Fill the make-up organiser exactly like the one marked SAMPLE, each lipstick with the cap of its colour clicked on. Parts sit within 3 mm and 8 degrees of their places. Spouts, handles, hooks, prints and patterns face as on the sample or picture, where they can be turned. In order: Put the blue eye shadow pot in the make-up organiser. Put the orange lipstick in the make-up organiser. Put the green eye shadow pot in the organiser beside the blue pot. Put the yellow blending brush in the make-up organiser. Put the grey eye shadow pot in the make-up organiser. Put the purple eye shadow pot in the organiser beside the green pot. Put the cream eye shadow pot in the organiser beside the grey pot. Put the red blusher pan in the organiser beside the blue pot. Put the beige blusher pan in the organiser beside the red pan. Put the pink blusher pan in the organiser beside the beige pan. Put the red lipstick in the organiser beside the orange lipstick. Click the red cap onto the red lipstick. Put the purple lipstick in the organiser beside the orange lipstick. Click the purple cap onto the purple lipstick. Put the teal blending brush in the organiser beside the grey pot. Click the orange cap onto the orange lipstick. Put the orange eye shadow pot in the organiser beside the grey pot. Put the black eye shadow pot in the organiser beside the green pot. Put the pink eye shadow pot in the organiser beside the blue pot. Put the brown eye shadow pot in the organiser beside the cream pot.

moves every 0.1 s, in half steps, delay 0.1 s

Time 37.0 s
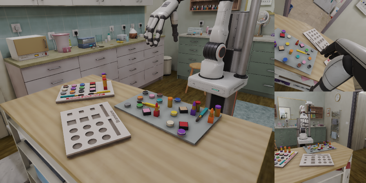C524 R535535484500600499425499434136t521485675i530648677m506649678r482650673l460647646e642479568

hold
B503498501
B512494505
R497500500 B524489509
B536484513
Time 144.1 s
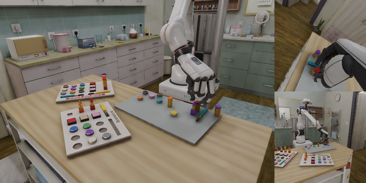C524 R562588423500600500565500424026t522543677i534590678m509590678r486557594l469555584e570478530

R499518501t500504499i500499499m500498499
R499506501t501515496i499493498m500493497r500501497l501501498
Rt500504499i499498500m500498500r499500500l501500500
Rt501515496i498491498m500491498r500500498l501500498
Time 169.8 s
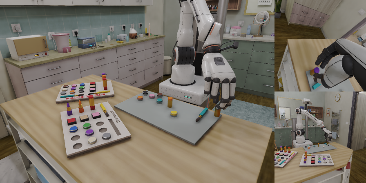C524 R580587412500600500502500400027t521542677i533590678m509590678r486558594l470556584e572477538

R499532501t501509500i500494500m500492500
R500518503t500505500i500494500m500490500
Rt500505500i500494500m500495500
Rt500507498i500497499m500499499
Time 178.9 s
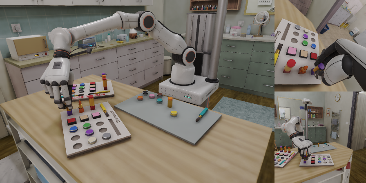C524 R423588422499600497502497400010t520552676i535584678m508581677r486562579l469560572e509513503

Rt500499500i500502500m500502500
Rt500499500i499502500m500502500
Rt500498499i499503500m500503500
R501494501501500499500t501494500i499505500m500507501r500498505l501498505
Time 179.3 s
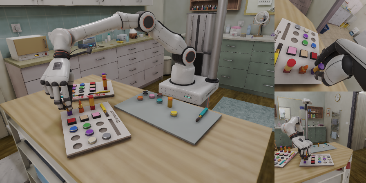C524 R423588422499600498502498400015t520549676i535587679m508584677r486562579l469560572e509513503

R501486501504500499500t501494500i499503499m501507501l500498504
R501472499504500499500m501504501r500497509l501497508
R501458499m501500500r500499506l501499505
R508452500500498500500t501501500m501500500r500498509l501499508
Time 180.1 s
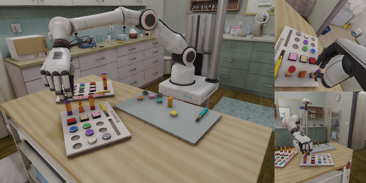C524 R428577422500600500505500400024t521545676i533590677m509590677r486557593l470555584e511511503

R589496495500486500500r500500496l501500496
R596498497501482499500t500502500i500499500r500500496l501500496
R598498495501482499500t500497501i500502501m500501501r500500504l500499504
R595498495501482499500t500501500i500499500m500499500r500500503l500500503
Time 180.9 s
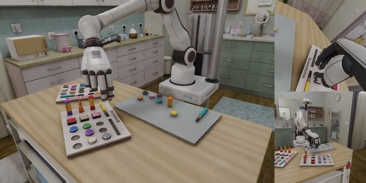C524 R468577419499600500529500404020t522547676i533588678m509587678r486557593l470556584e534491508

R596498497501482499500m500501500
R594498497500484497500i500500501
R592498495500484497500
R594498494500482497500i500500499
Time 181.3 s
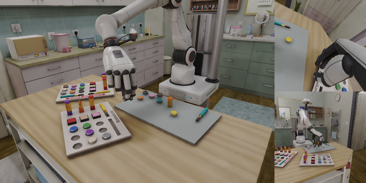C524 R489577418499600500541500409021t521545677i533588679m509588678r486557594l469556585e544486511

R595498495500482497500
R596498497500482497500
R594496497500484497500
R596498497500484497500
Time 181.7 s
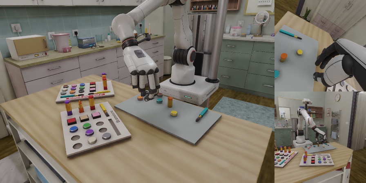C524 R509577417499600500553500415021t521545677i533588678m509588678r486557594l469556585e553482514

R595498495500484497500
R594498497500482497500
R594500497499482499500
R595506495499484499500
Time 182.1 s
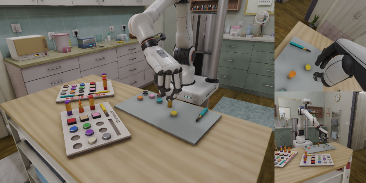C524 R530577415499600500564500423021t521545677i533588678m509588678r486557594l469556585e560480518

R594516497500484497500
R594528497500484497500
R594540497500484497500
R584542497499484499500
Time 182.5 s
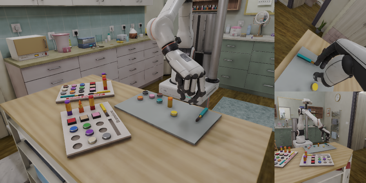C524 R551582414499600500573501431021t521545677i533588678m509588678r486557594l469556585e564479519

R570540497499486499500
R550532498499492499500
R527522500499496499500
R510510502
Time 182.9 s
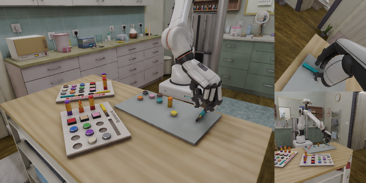C524 R565591413499600501578501438021t521545677i533588678m509588678r486557594l469556585e566480517

hold
hold
hold
hold
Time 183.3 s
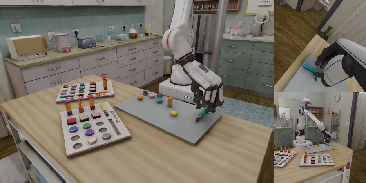C524 R566591413500600500578500438021t521545677i533588678m509588678r486557594l469556585e566480516

hold
R497498503
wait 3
R499508501
R500516503
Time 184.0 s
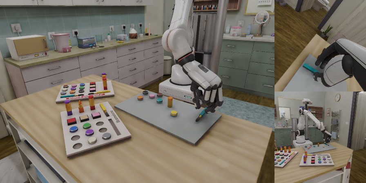C524 R565591413500600500578500438021t521545677i533588678m509588678r486557594l469556585e566480516

R501522501
R501520501t500504499i500498500m500498500
R500516503t500506499i500496500m500495500
R499508501t500506500
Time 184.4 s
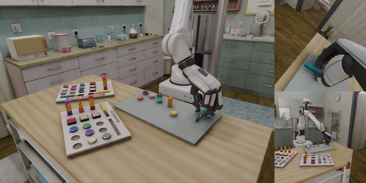C524 R566596413500600500578500438020t521546677i533587678m509587678r486557594l469556585e565480514

R499502501i500496500m500495500
Rt500504500i500496500m500495500
Rt499500500i500496500m500499500
Rt500505498i500499499m500499499r500500499l501500499
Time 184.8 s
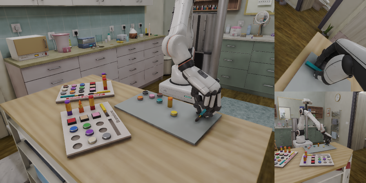C524 R565597413500600500578500438011t522551677i534583678m509582678r486557594l469556585e565480513

Rt500510497i499498499m500497498r500500496l501500496
Rt501514495i499496498m499495497
R500498503t501513496r500500496l501501496
R500490503i499494498m499494497r500500496l501501496
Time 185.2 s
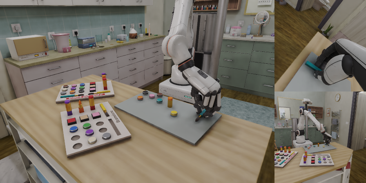C524 R565597413500600500578500438009t522552676i533583678m509582678r486557591l470556582e565480513

R499482501t501511497r500500496
R489474499499506499500m500494498r500501496l500501497
R478472496500514500500r500501496l500501497
R462480494500524500500
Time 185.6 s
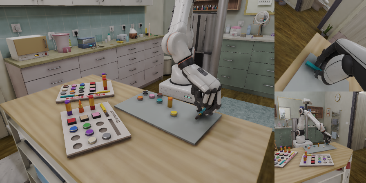C524 R565594413500600500577500437008t522553676i533583678m509582677r486557586l470557578e565480515

R452492492500530500500r499501496l500501497
R445496490500534500500
R444498488500536500500
R442498490499536501500r500502498l500501498
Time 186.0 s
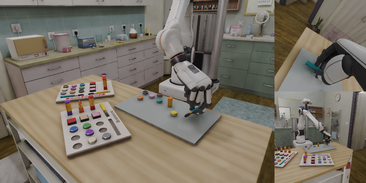C524 R555591411501600500562500422008t522553676i533583678m509582678r486558581l469558574e565480517

R441500491500536503500
R441500488500538503500
R443500487499538501500
R442498490499538501500
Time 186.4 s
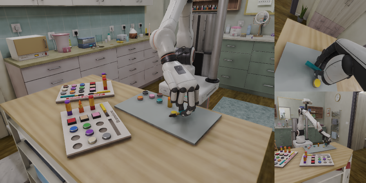C524 R542592408501600501538500407008t522553676i533583678m509582678r486560580l469559572e564479518

R442498490500538503500
R441498488498536504500
R441500488498536504500
R442498490500538503500
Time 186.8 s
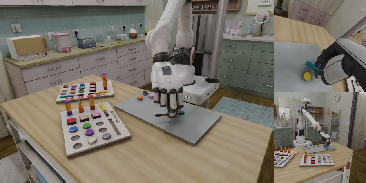C524 R529591405501600500510500401008t522553676i533583678m509582678r486560580l469559572e563480518

R444498488500538503500
R443498487500536503500
R441500488500536503500
R441498488500538503500
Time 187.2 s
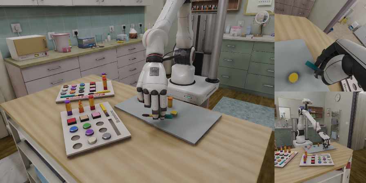C524 R517592403501600501482501402008t522553676i533583678m509582678r486560580l469559572e561480516

R442498490500538503500
R442498490498536504500
R441500488498536504500
R443498487500538503500
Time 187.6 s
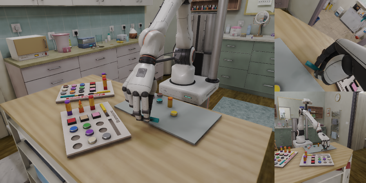C524 R504592400502600500455501410008t522553676i533583678m509582678r486560580l469559572e559482512

R441498488501538504500
R441498488501538504500
R444498488500536503500
R441500488500536503500
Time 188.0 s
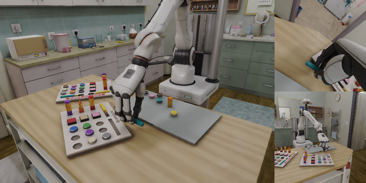C524 R491592397501600500432501427008t522553676i533583678m509582678r486560580l469559572e556484506

R442500490501536504500
R451506490501534504500
R459508491500528503500
R475508496500516503500
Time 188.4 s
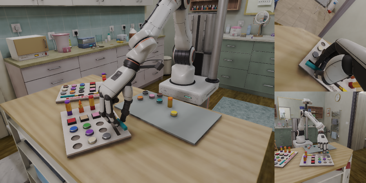C524 R479592394501600500415501447008t522553676i533583678m509582678r486560580l469559572e551488499

R486506499501508501500
R496502501501504501500
hold
R501498501500500503500
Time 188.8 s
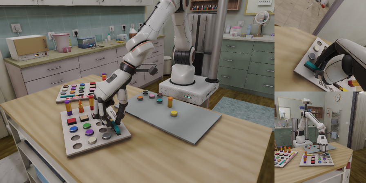C524 R475594394501600500411501455008t522553676i533583678m509582678r486560580l469559572e550490496

hold
hold
R504500504501500510500
R508500503502500520500
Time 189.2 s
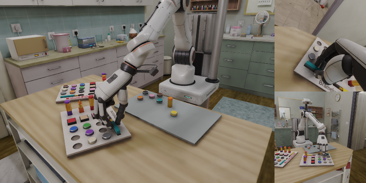C524 R475594394500600500411500455008t522553676i533583678m509582678r486560580l469559572e550490496

R511500501503500524500
R511502501504500523500
R508504500504500513500
R507502502504500502500
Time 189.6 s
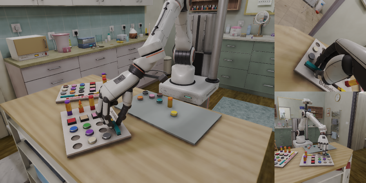C524 R476594394484599502412487455008t522553676i533583678m509582678r486560580l469559572e553489495

R499500501508502490500
R493500498510502481500
R493500495508500482500
R496498496503500489500t501508498i499495499m500495498r499501500
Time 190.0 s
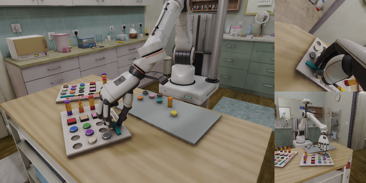C524 R477595394490599508411494455008t522553676i533583678m509582678r486560580l469559572e552491493

R500496500499500496500t501503499i500499499m500498499r500501500
R501498501496500498500t501500500i500501500m500501500r500499500
Rt501499500i500502500m500502500r500499500
Rt501499500i500502500m500502500
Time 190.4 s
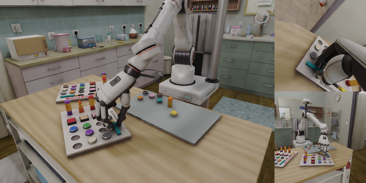C524 R476595393495600508411499455010t521551677i534583678m509582678r486560580l469559572e550492492

Rt500498500i500503500m500502500
R500496503499500499500t500498500m500502500
R498488504497500497500t500497500i500501500m500502500r500499503l501498503
R501476507495500497500r500499506l501498505
